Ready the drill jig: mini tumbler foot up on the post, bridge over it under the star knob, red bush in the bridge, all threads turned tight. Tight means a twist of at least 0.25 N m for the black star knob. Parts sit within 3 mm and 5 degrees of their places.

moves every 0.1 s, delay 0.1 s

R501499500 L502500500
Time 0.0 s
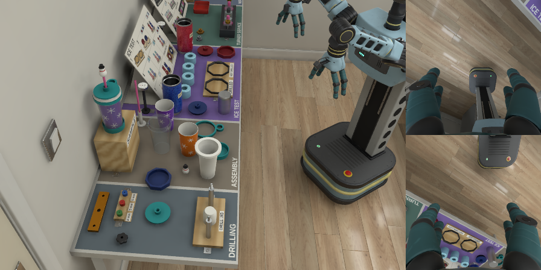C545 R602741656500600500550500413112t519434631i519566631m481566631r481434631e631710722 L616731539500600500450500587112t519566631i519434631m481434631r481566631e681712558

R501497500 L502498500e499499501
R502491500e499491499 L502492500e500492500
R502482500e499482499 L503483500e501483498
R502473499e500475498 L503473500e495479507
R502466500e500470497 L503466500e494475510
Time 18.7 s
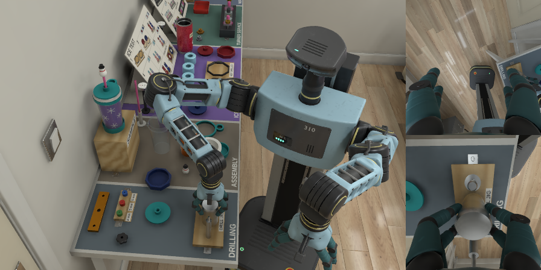C545 R507777435500600500600500491037t519474630i519527630m481527631r481473631e467705498 L556708357500600500413500549112t519566631i519434631m481434631r481566631e602688407

R501499501t500497500i500503500m500503500r500497500
Rt500495500i500505500m500505500r500495500
Rt500493500i500507500m500507500r500493500
R501495501t500494500
R501483501i500503500
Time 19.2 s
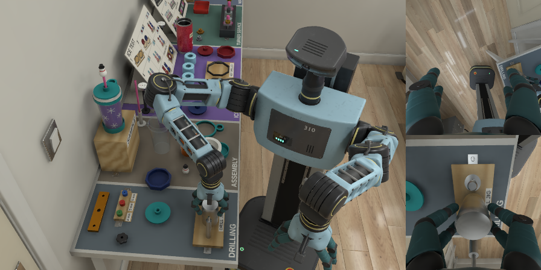C545 R507777435500600500600500491051t519466631i519533631m481533631r481467631e467705498 L556708357500600500413500549112t519566631i519434631m481434631r481566631e602688407

R499469501m500501500r500499500e502488506
R490454502e502485513
R477450503
R456462505
R438481507
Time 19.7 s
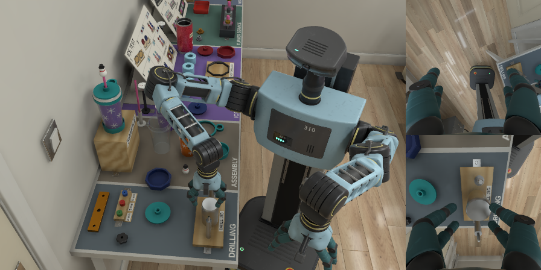C545 R502763435500600500600500491055t519464630i519535631m481535631r481465631e467702502 L556708357500600500413500549112t519566631i519434631m481434631r481566631e603688407

R426500509
R422511510
R421517510
R421519511e497513516
R421520510
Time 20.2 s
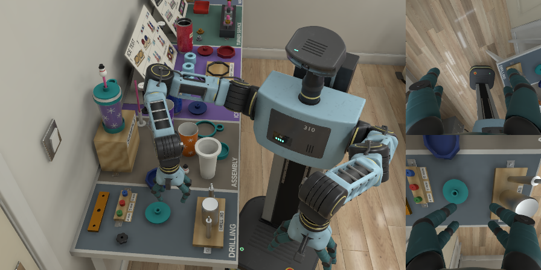C545 R473764438501600500600499492055t519464631i519535631m481535631r481465631e465708514 L556708357500600500413500549112t519566631i519434631m481434631r481566631e603688407

R421521510
R421521511
R421522511
R422521511
R425522510
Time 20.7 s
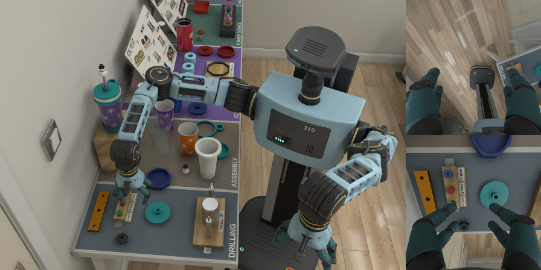C545 R439773442502600500600498492055t519464631i519535631m481535631r481465631e464713515 L555708357500600500413500549112t519566631i519434631m481434631r481566631e602688407

R434524509
R446525507
R460524506
R473521505
R485514503
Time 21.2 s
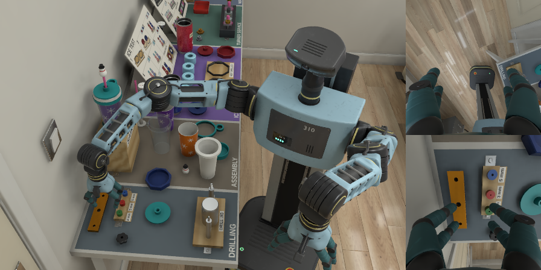C545 R418782445502600500600498491055t519464631i519535631m481535631r481465631e464716507 L555708357500600500413500549112t519566631i519434631m481434631r481566631e602688407

R493507502
hold
hold
hold
R500500501
R496507500
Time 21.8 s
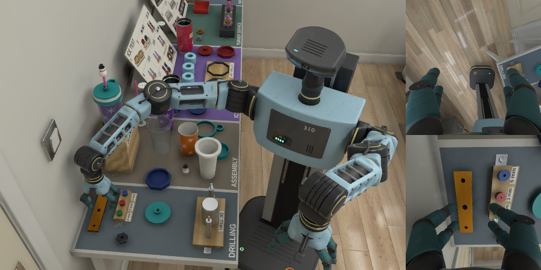C545 R415785445500600500600500491055t519464631i519535631m481535631r481465631e464718504 L556708357500600500413500549112t519566631i519434631m481434631r481566631e602688407

R492515500
R491522500
R494525500500500501500
R497523501
R500519501
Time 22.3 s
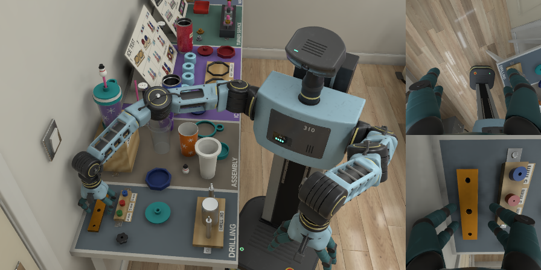C545 R412793445500600500600500491055t519464631i519535631m481535631r481465631e464722500 L555708357500600500413500549112t519566631i519434631m481434631r481566631e602688407

R501512501
hold
hold
hold
hold
Rt500506500i500494500m500494500r500506500
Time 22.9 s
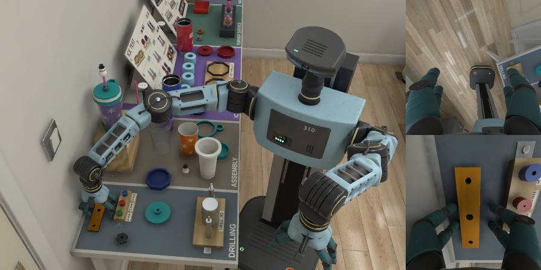C545 R412796445500600500600500491055t519464631i519535631m481535631r481465631e464723499 L556708357500600500413500549112t519566631i519434631m481434631r481566631e602688407

Rt500512500i500488500m500488500r500512500
Rt500512500i500488500m500488500r500512500
Rt500498500i500488500m500488500r500512500
Rt500501500i500496499m500496499r500505499
Rt500512497i500482494m500483494r500518494
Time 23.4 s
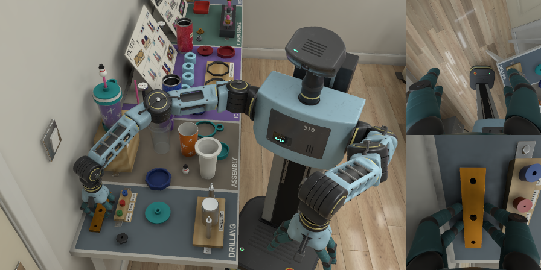C545 R412796445500600500600500491036t519471631i519524631m481524631r481475632e464723500 L556708357500600500413500549112t519566631i519434631m481434631r481566631e602688407

Rt500523493i500472488m500472488r500530487
Rt500521492i500470486m500470486r500532485
R502496501t500520493m500470486r500531486
R504484500t499519493
R508471499e500484505
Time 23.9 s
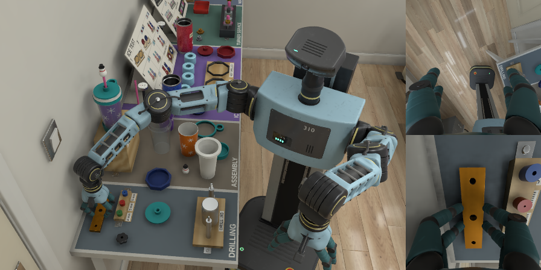C545 R412796445500600500600500491030t519477630i519522630m481523630r481477630e464723500 L555708357500600500413500549112t519566631i519434631m481434631r481566631e602688407

R522458496
R538453495
R556456494
R568462494
R575467494
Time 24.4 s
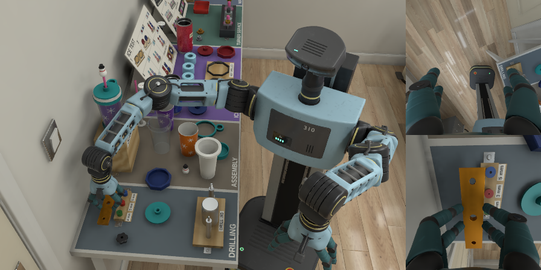C545 R424781443499600500600501491030t518477630i519522630m481523631r481477630e464715508 L556708357500600500413500549112t519566631i519434631m481434631r481566631e603688407

R578470494
R579471493
R579472493
R579472493e503486499
R579472494
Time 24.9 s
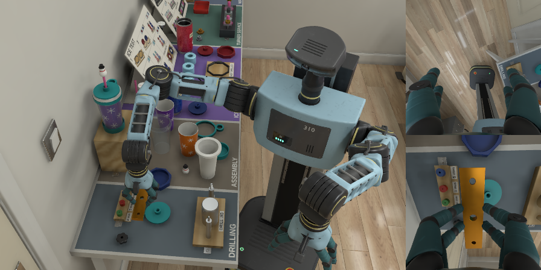C545 R457768440498600500600502491030t518477630i519522630m481523631r481477630e464710516 L556708357500600500413500549112t519566631i519434631m481434631r481566631e602688407

R579472494
R579473494
R579477494
R577482494
R571488494e509480471
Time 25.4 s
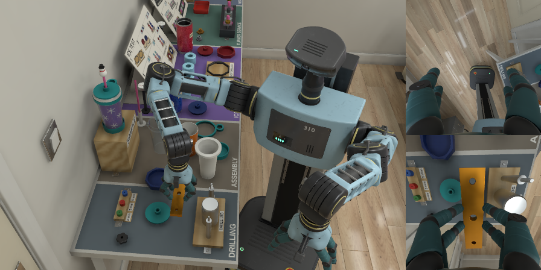C545 R488759436498600500600502491030t518477630i519522630m481523631r481477630e466703510 L556708357500600500413500549112t519566631i519434631m481434631r481566631e602688407

R563494495e510482471
R548501496e508488476
R534506498e505494483
R519506499
hold
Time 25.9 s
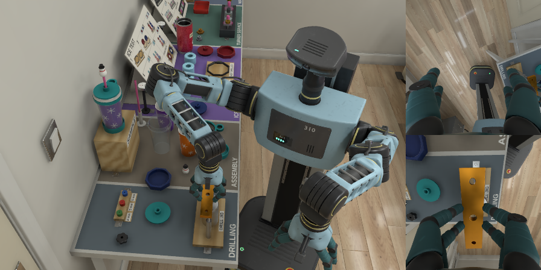C545 R506759435499600500600501491030t518477630i519522630m481523631r481477630e469698501 L556708357500600500413500549112t519566631i519434631m481434631r481566631e602688407

hold
hold
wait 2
R502500501500501499500
R502502501t501518494i499469486m499469486r499530487
R502504501
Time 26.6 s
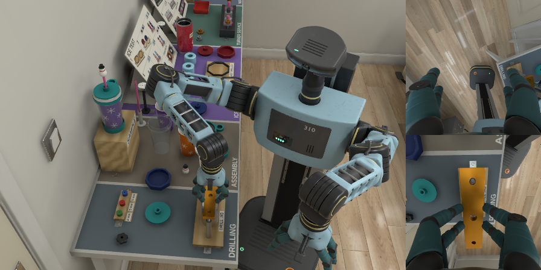C545 R507759434500600500600500491030t518477630i519522630m481523631r481477630e469698501 L556708357500600500413500549112t519566631i519434631m481434631r481566631e603688407

R501506501
R501506501
R501506501
R501506501
R501507501
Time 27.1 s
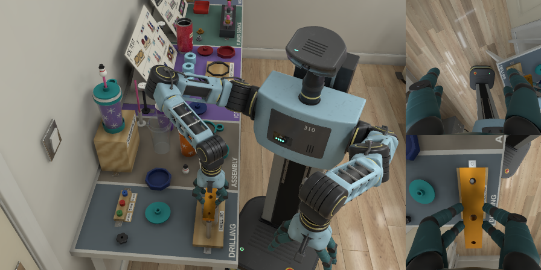C545 R507762435500600500600500490030t519477630i519522631m481523631r481477631e468700500 L556708357500600500413500549112t519566631i519434631m481434631r481566631e603688407

R501507501
R501507501
R501507501
R502507501
R502506501
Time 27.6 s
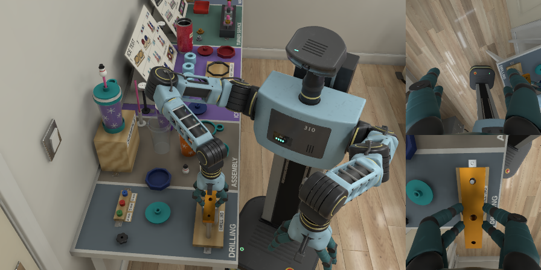C545 R507766435500600500600500491030t519477630i519522631m481523631r481477631e468701500 L556708357500600500413500549112t519566631i519434631m481434631r481566631e603688407

R501506501
R501506501
R501505501
R501503501
hold
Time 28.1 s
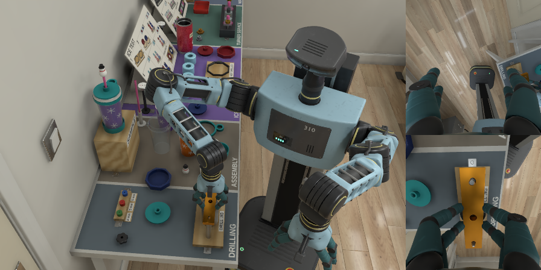C545 R507768435500600500600500491030t519477630i519522631m481522631r481477631e468702500 L556708357500600500413500549112t519566631i519434631m481434631r481566631e603688407

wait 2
Rt500509497i500484494m500484494r500516495
Rt500501500i500501500m500501500r500501500
R501499500t500498500i500502500m500502500r500498500
Rt500496500i500504500m500504500r500496500
hold
R501496501
R501486501i500503500m500503500r500498500
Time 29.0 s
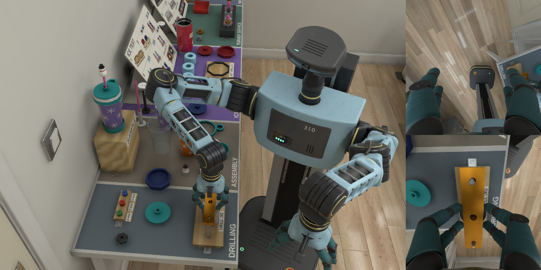C545 R507768435500600500600500491038t519473630i519526631m481526631r481473631e468702500 L556708357500600500413500549112t519566631i519434631m481434631r481566631e603688407

R498474500499499500500t500499501r500498500
R482470496499494501500
R464472491500486500500t499499501i500502500
R447485487500470500500e497504509
R438498485500456500500
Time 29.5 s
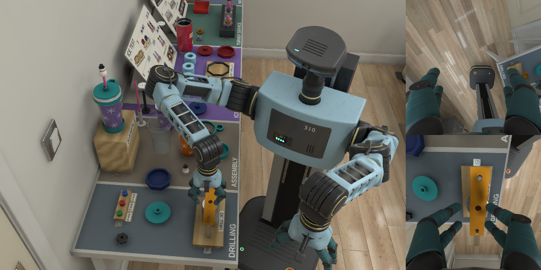C545 R500759433501600500600499499042t519471631i519529631m481529631r481471631e468701503 L556708357500600500413500549112t519566631i519434631m481434631r481566631e602688407

R433511485500445501500t500499500
R432518485500440501500
R432523485499438502500
R432525485499437502500
R433526485499437502500
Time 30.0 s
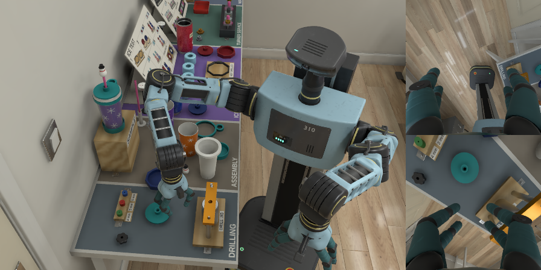C545 R476763427502600500578498562044t519470631i519530631m481529631r481471631e466706503 L556708357500600500413500549112t519566631i519434631m481434631r481566631e602688407

R433526485499437502500
R434526484499438502500e504513475
R437527485499440502500
R444527487499446502500
R454527489498455502500
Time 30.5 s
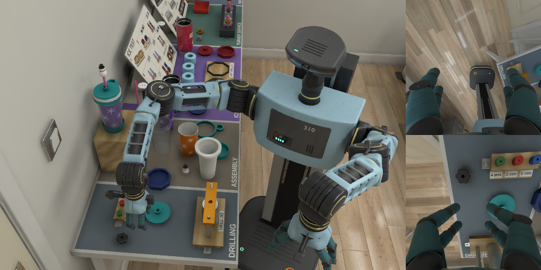C545 R449773421502600501504499600044t519470631i519530631m481529631r481471631e466712495 L555708357500600500413500549112t519566631i519434631m481434631r481566631e602688407

R466525492499470502500
R477521495499483502500
R487514497
R494507499
hold
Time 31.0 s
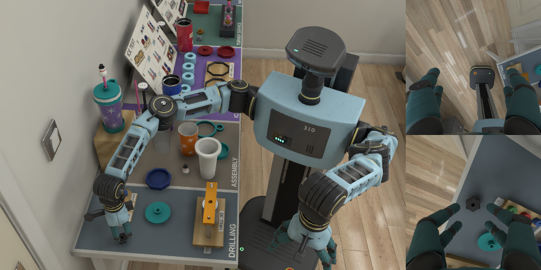C545 R435783417501600500463500593044t519470631i519530631m481529631r481471631e469719486 L555708357500600500413500549112t519566631i519434631m481434631r481566631e602688407

hold
hold
hold
R502512500500501500500t500502500i500498500m500498500r500503500
R502523499t500509498i500487497m500487497r500513497
R502530499t500502500i500497500m500497500r500503500
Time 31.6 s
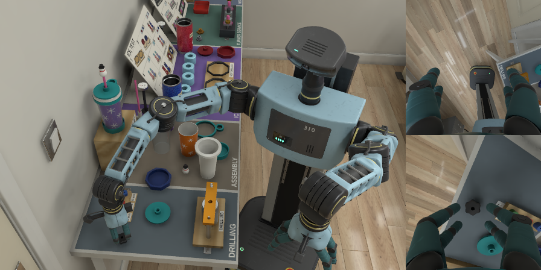C545 R434787417500600500463500593038t519473631i519527630m481526630r481474630e469720485 L556708357500600500413500549112t519566631i519434631m481434631r481566631e602688407

R502527500t500510498i500485497m500485497r500514497
R502518500t500499501i500502502m500503502r500497502
hold
Rr500493502
hold
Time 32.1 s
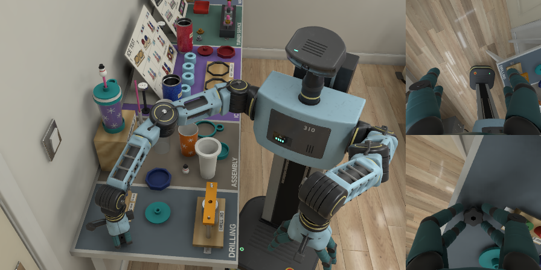C545 R434794417501600500463500593033t519475631i519524631m481524631r481476631e470724484 L556708357500600500413500549112t519566631i519434631m481434631r481566631e602688407

Rm500502500
Ri500501500
Rt500512500i500487500m500487500r500513500
Ri500487500m500488500
Rt500512500i500488500m500488500r500512500
Rt500503499i500494498m500495498r500506498
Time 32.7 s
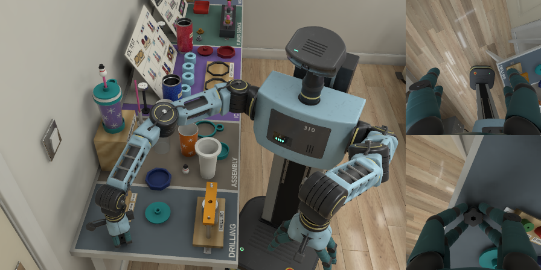C545 R434794417500600500463500593015t519484632i519516632m481516632r481484632e470724484 L556708357500600500413500549112t519566631i519434631m481434631r481566631e602688407

Rt500506496i500488494m500488494r500512494
Rt500511494i500481490m500481490r500519490
R502491501r500519491
R502477501i500483492m500484493
R508464504499493500500m500486494
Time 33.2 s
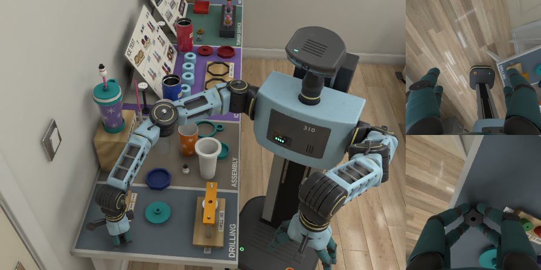C545 R434792417500600500464500593009t519488629i519513630m481510629r481486630e469723484 L555708357500600500413500549112t519566631i519434631m481434631r481566631e602688407

R519456509500479500500m500487494
R532457515500463500500
R542463520500448500500
R547470522500439500500e491486534
R550474523501434499500e494488531
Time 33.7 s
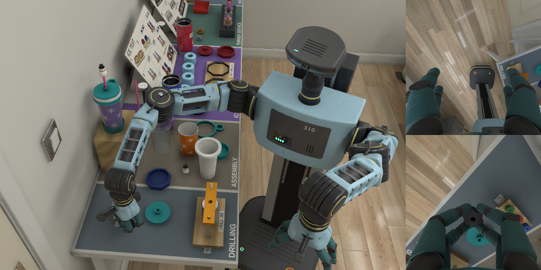C545 R446777422499600499423500564007t520490628i519513630m481510629r481486630e465715497 L556708357500600500413500549112t519566631i519434631m481434631r481566631e603688407

R551476524501432499500e496489527
R552477524501431499500
R552477524501430499500
R551477524501430499500
R551477524501430499500
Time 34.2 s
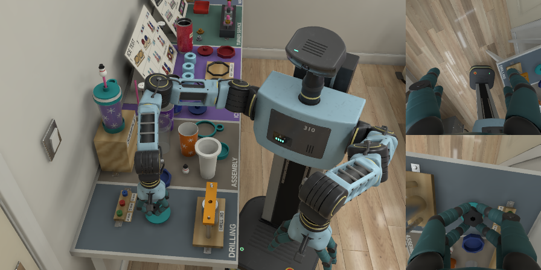C545 R464768430500600499401499485008t520489629i519513630m481511629r481486630e464712506 L556708357500600500413500549112t519566631i519434631m481434631r481566631e602688407

R551477524501431500500
R552477524501431500500e500496510
R552478524501431500500e501493507
R552480524502431499500
R553483525502430499500
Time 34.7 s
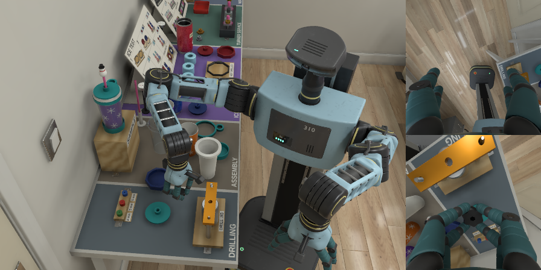C545 R484759439499600499455499411008t520488629i519512630m481511629r481486630e464711513 L556708357500600500413500549112t519566631i519434631m481434631r481566631e602688407

R553488525501435499500
R553493525501444499500
R546499522501459499500
R537504517501476499500e501497494
R525506511e501497495
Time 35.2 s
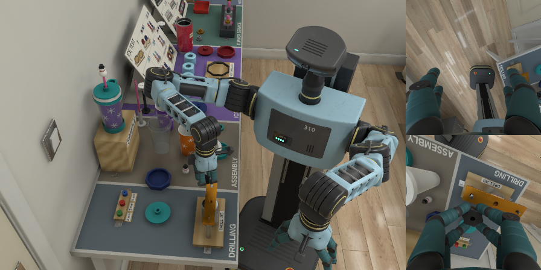C545 R505756449499600500533500406008t520488629i519512630m481511629r481486630e464710513 L556708357500600500413500549112t519566631i519434631m481434631r481566631e603688407

R514505507501496499500
hold
hold
hold
hold
hold
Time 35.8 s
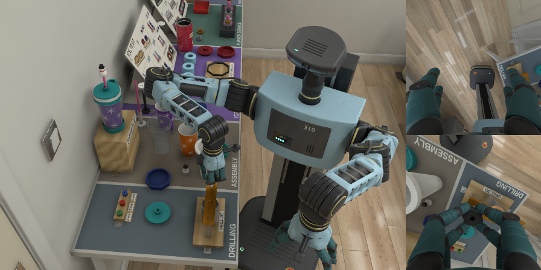C545 R508758450500600500536500407008t520488629i519512630m481511629r481486630e464709512 L556708357500600500413500549112t519566631i519434631m481434631r481566631e603688407

R501501499
R501502499
R501504499
R501506500
R501507500
R501507500
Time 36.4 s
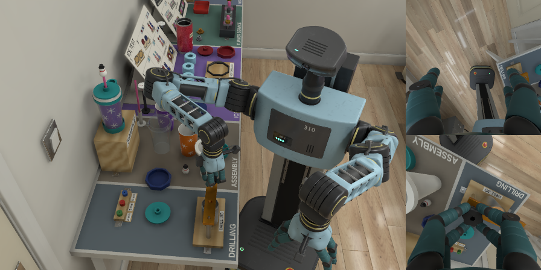C545 R508760450500600501536500407008t520488629i519512630m481511629r481486630e464710512 L556708357500600500413500549112t519566631i519434631m481434631r481566631e603688407

R501507500
R502507501
R502507501
hold
hold
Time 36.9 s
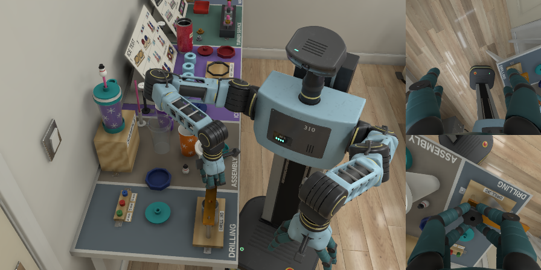C545 R508762450500600500536500407008t520488629i519512630m481512629r481486630e464711512 L555708357500600500413500549112t519566631i519434631m481434631r481566631e603688407

R502501501
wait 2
R502501501500508500500
R502500501500529500500
R502500501500550500500
R502500501500564500500
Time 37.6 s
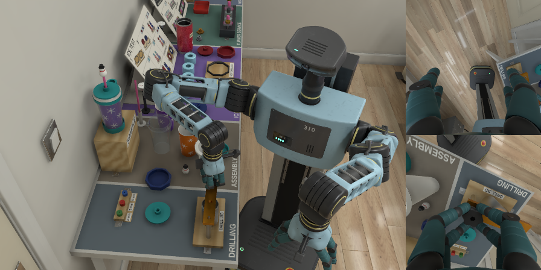C545 R508762450500600500521500402008t520488629i519512630m481512629r481486630e464711512 L556708357500600500413500549112t519566631i519434631m481434631r481566631e603688407

R502500501500571500500
R502499501500573500500
R502499501500574500500
R502500500500574500500
R502500500500574500500
